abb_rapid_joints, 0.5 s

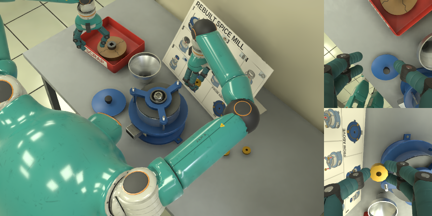R joints 99 41 -73 78 96 -93 -113, 522 -79 212, -1 0 -100, -99 15 1, 20, tips 0 -20 145, 12 17 147, -12 19 146. L joints 113 82 -106 107 -73 74 -8, 441 318 203, 0 1 -100, 66 -76 0, 49, tips 0 34 145, 12 -32 147, -12 -32 146. Torso joints 480. Base. Camera -293 -529 1382, 46 34 -82, 60 -80 1
T_ROB_R: MoveAbsJ [99.1,40.7,-73.1,78.2,96.5,-92.6,-112.7], vmax, fine, tool0;
T_ROB_R: g_MoveTo 20.5;
T_ROB_R: Set_thumb [0.0,-19.6,145.3];
T_ROB_R: Set_index [11.5,17.4,146.5];
T_ROB_R: Set_middle [-11.5,18.6,146.4];
T_ROB_L: MoveAbsJ [113.1,82.1,-106.0,106.7,-72.6,74.1,-7.8], vmax, fine, tool0;
T_ROB_L: g_MoveTo 48.6;
T_ROB_L: Set_thumb [0.0,33.7,145.5];
T_ROB_L: Set_index [11.5,-32.1,146.7];
T_ROB_L: Set_middle [-11.5,-31.9,146.3];
Set_torso [479.6];
Set_base [0.0,0.0,0.0];

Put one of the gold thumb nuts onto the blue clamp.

T_ROB_R: MoveAbsJ [100.3,30.0,-72.4,71.6,94.1,-92.6,-160.9], vmax, fine, tool0;
T_ROB_R: g_MoveTo 6.0;
T_ROB_R: Set_thumb [0.0,-7.1,141.1];
T_ROB_R: Set_index [11.5,7.4,143.3];
T_ROB_R: Set_middle [-11.5,8.5,143.3];
T_ROB_L: MoveAbsJ [112.9,81.9,-106.1,106.6,-72.6,74.0,-7.8], vmax, fine, tool0;
T_ROB_L: g_MoveTo 49.2;
T_ROB_L: Set_thumb [0.0,33.8,145.4];
T_ROB_L: Set_index [11.5,-32.1,146.2];
T_ROB_L: Set_middle [-11.5,-32.3,146.3];
Set_base [-0.1,0.1,0.0];
